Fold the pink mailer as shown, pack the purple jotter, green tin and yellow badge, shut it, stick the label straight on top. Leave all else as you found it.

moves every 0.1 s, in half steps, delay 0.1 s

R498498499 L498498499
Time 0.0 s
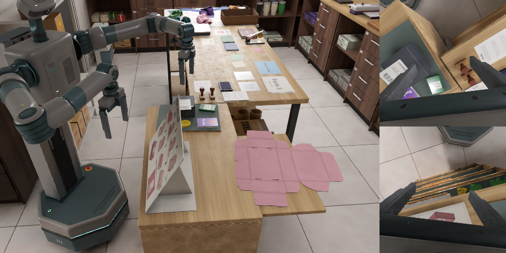C535 R416698525500600500535500594128e371641454 L492695638500600500535500594128e442639706

R498494499 L498494499
R498484499e502488501 L496482498e503486495
R497468501e502472501 L496466498e503470495
R496450500e502456501 L496448500e503456495
R496438500e502448501 L497438501e503448495
R496438498e502446501 L497438501e503448495
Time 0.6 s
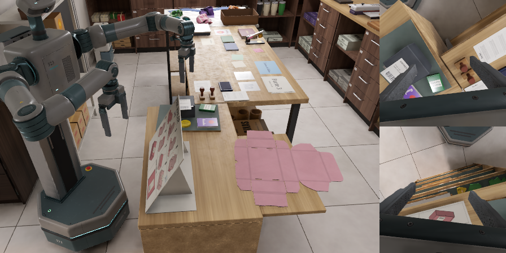C535 R416694525500600500535500594128e371637454 L492691638500600500535500594128e442635706

R498442499e502448501 L498442499e503448495
R498446499e502450501 L498444499e503450493
R498452499e502456501 L498450499e503454495
R498454499e502458501 L498452499e503456495
R497456501e502460501 L496454500e504456495
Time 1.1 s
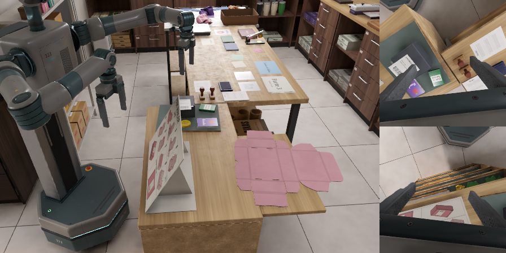C535 R416682525500600500535500594128e371626454 L492679638500600500535500594128e442624706

R497450501e502454501 L496450500e504452495
R496444500e502448501 L496444500e503446495
R496448498e500450500 L498448499e503450495
R496454498e500456500 L498452499e503456495
R498458499e500460500 L498456499e505462494
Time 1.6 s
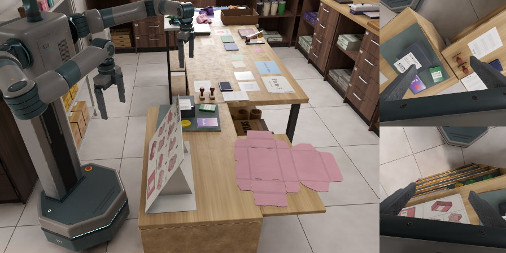C535 R416672525500600500535500594128e371616454 L492669638500600500535500594128e442614706

R498462499e502460501 L496460498e504458495
R498470499e502470501 L496470498e505466494
Re502482501 Le501476498
hold
hold
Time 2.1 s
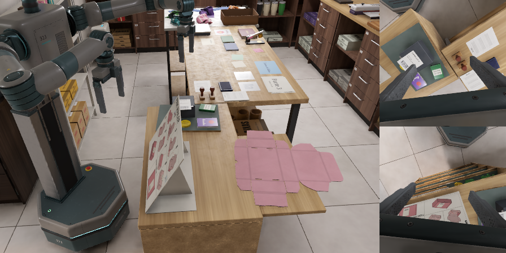C535 R416665525500600500535500594128e371609454 L492663638500600500535500594128e442606706

hold
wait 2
R496498500
R494498504502502501500
R491498509506504501500
R487500518510510503500
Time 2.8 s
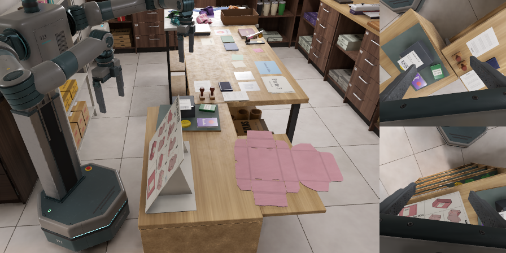C535 R416665525500600500535500594128e371609454 L492663638500600500535500594128e442606706

R483500527515514505500e494506495
R477498538520520509500e494502495
R473496547525524512500e487502489
R466492557531530515500e486502491
R464486567535536519500e484508488
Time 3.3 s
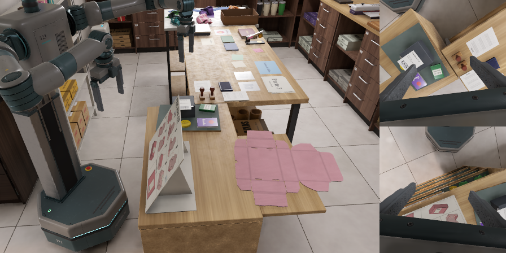C535 R413665531496599511545492589128e369609453 L492663638500600500535500594128e442606706

R460478574542542524500e478508485
R461468581545548531500e478510485
R461458586547554536500e476512484
R466442590551560542500e475516483
R469428592554564550500e469514481
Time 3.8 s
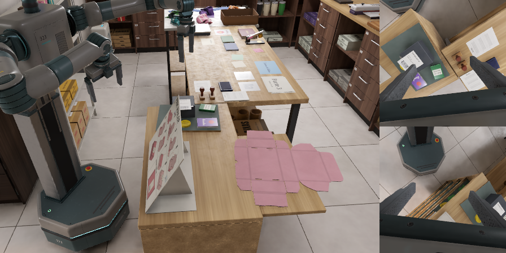C535 R406661546487591540571481567128e365610450 L492663638500600500535500594128e442606706

R477414591557568556500e466516479
R488398585558572565500e466516479 Le502502496
R503384577559576575500e463516480 Le502500496
R520370565562578583500e464518478
R537364547564580593500e460516477 Le502502496
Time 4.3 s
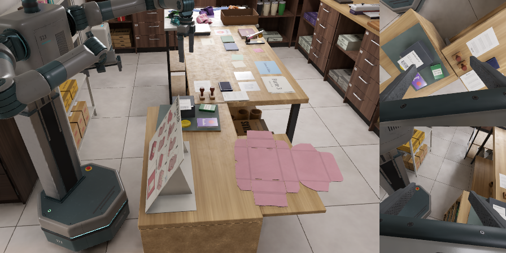C535 R402644564484562577598499520128e359612447 L492663638500600500535500594128e442606706

R558358528567580601500e456518477
R577360506570578609500e459518480 L497498501
R598364485573576612500e460518481
R618374468575572616500e469516485
R635384454577566617500
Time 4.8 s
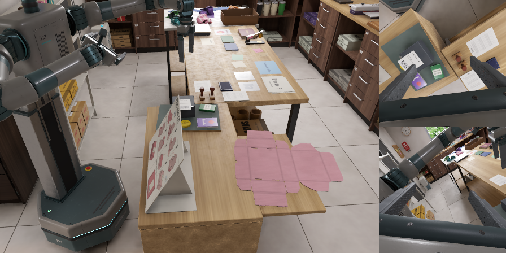C535 R414616570507517598574565484128e351613442 L492662638500600500535500594128e442606706

R651396448580562616500
R662410449582556612500
R667428451582552610500
R666448455581548610500
R658474456579544609500
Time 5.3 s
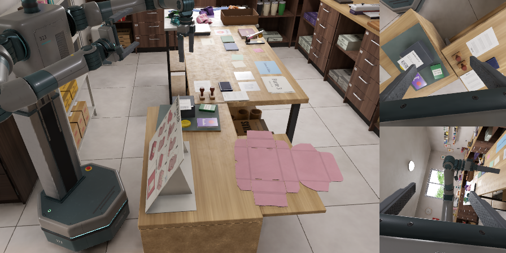C535 R444596561547487587499599515128e352614443 L492662638500600500535500594128e442606706

R645500461576542610500e568498535
R628528468574540609500e568500539 Le502498496
R607554476572540610500e567500541 Le502498496
R585576485567538610500e564498542 Le502500496
R561588494563538610500e562494543 Le502500496
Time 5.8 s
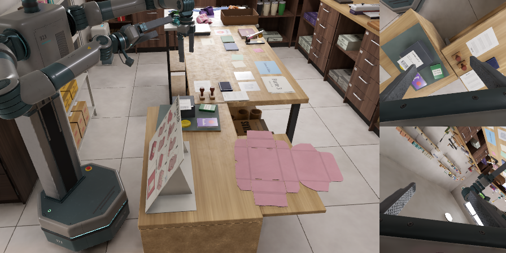C535 R474596553577497563447553567128e364613449 L492662638500600500535500594128e442606706

R538598505557536607500e559492544 Le502500496
R512606512550534604500e555490542 Le502502496
R490604517543532600500e552488540 Le503500495
R470602517534532596500e544488537
R455594512527530588500e539492534 Le506510492
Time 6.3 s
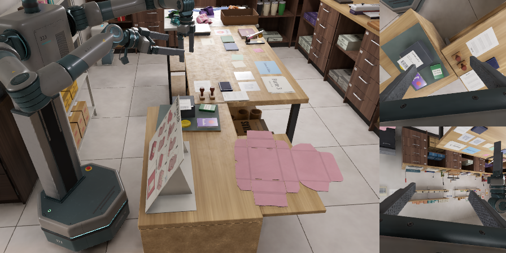C535 R482616554579536549455480587128e375612457 L492662638500600500535500594128e442605706

R445584505517530579500e535490532 L496498498
R438574495512528572500e529496527
R436562489505524564500e523492522
R434554484501522558500e521494521
R435544482497520552500e518498518
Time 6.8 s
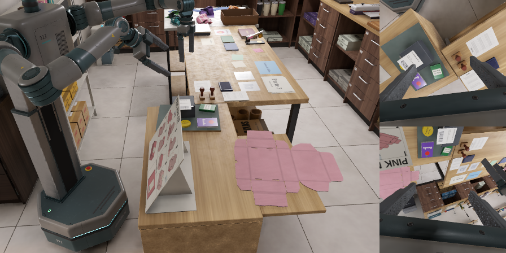C535 R472633555559569542493452588128e381610463 L492662638500600500535500594128e442606706

R436536481497518547500e516496517
R440528482495514542500e514500513
R444524482495512538500e512498512
R450516485494510531500e512498512
R455512487496510527500e512500512
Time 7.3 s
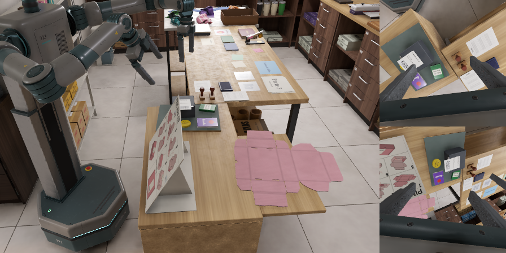C535 R460641551538586535519456588128e384609465 L492663638500600500535500594128e442606706

R463508489497508521500
R471506491497506516500
R478504494497502510500
hold
R492500498499500502500
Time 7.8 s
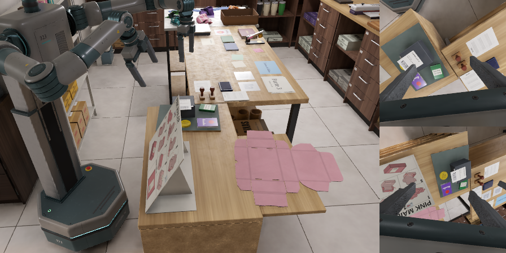C535 R454643549526592530530462588128e385608466 L492662638500600500535500594128e442606706

hold
R496498498
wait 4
R495496497
hold
hold
hold
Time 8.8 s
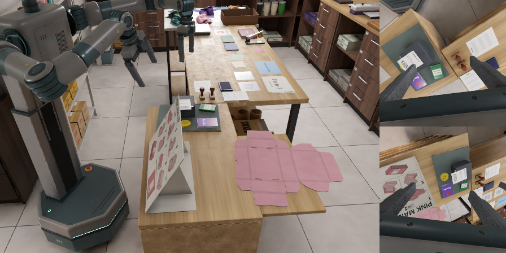C535 R453643549526592530530463588128e385608466 L492662638500600500535500594128e442606706

hold
L459490483500488500500
L422480469498476499492
L390474456498466499500
L380470454496462498483
L377470450497462501500e498480499
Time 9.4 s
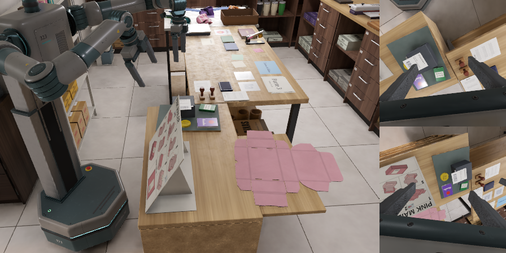C535 R453643549526592530530463588128e385608466 L481660633501600499523500597111e441606708

L377470450497462501492
L377472450496462503500
L377472450495462502492
L376470449495462502500
L376470449496462503491
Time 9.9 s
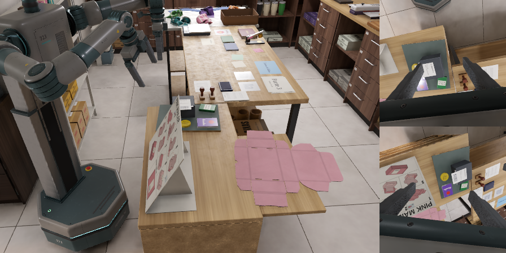C535 R453643549525592530530463588128e385608466 L457655623502600497496503600095e440602708

L376470449496462503500
L377472450496462503492
L378472448497462501500
L383474453497464501500e520450441
L414480466497474501500
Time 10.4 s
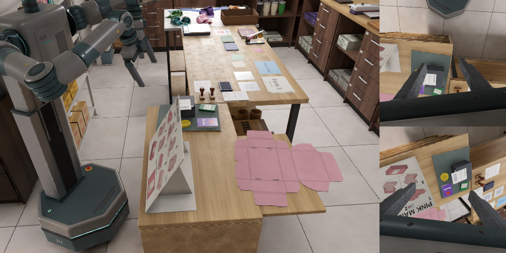C535 R453643549526592530530463588128e385608466 L433649613503600495470505595078e443595700

L451488481
L479494492
L494496499499500502492
L497498501499500502500
hold
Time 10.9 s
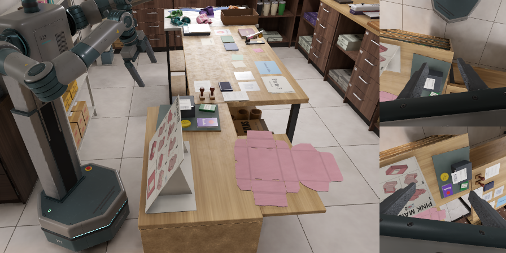C535 R453643549526592530530463588128e385608466 L424648610503600495462506592070e445590694

L496498498
hold
hold
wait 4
L494496499
hold
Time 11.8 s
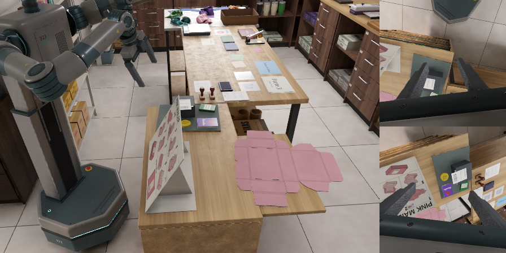C535 R453643549526592530530463588128e385608466 L424648610502600495461506592070e445590695

hold
L496498498
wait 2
B500499501
B500496502
B500492505
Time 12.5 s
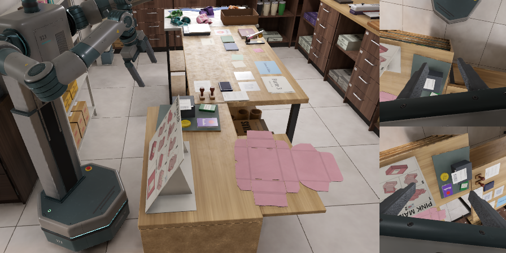C535 R453643549526592530530463588128e385608466 L424647610502600495461506592070e445589694

B500487508
B500482511
B500477514
B501473517
B501469519
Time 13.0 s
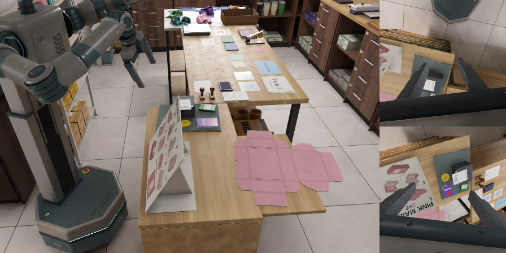C535 R452643547525592531528463589128e386608462 L421647607503600495459506591070e439589691

B501465522
B501461525
B502457527
B502453529
B501449532
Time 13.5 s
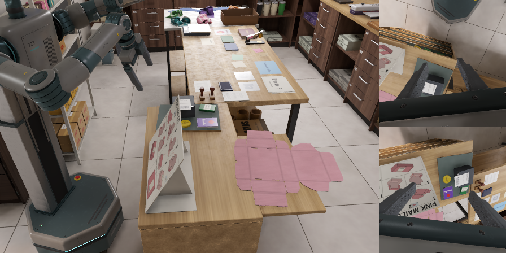C535 R450643541522592533520463591128e392608451 L415647598503600495451506587070e426589684

B501445534
B502442536
B503439538
B503436540
B503433541
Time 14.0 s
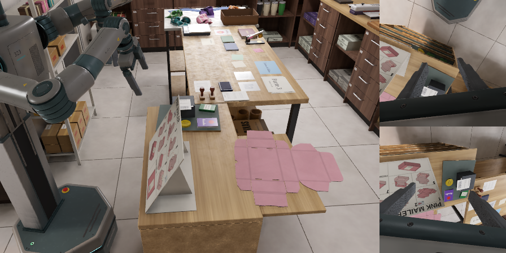C535 R449643531518592535509463592128e402608434 L406647583504600495441506580070e407589670

B503431543
B503429544
B503427546
B504425547
B504424548
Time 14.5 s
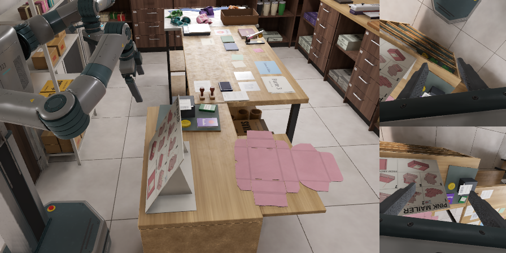C535 R448643518512592538494463593128e417608416 L398647564504600496429506570070e385590650

B504423548
B504422549
B504421550
B504420550
B504420549
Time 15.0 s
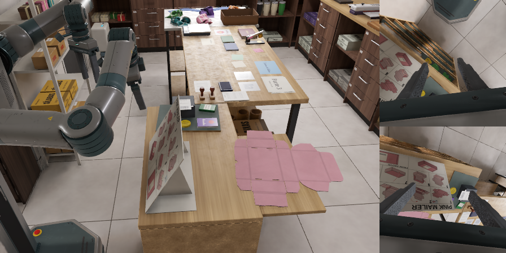C535 R450643505505592539478463590128e437608399 L393647541505600497418506557070e365590623

B504420549
L499498497 B504421550
B504422550
B504423548
B503424547
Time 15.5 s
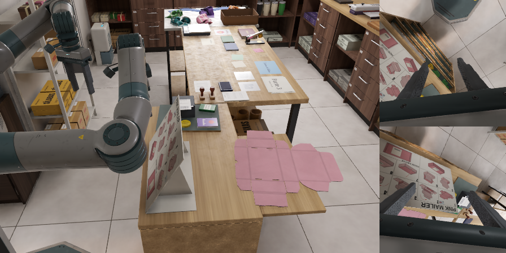C535 R455643491498592540462463585128e461608385 L392647516506600498409506541070e350590593

B503425547
B503427546
B504429544
B503431543
B503433542
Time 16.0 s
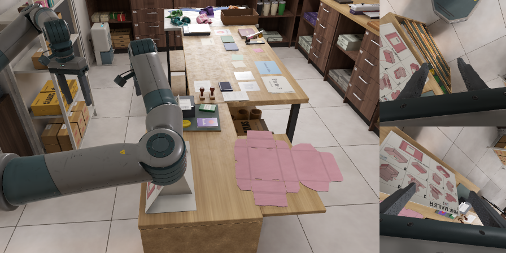C535 R461643480492592539449463577128e485608376 L395647494506600499403506525070e341589562

B503436540
B503439538
B502442536
B501446534
B501449532
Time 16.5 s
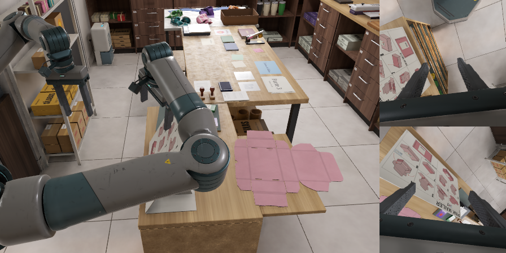C535 R468643471486592537438463569128e506608371 L401647476506600500401506512070e337589535

R496498498 B502453530
B502456527
B501461524
B501464522
B501469520
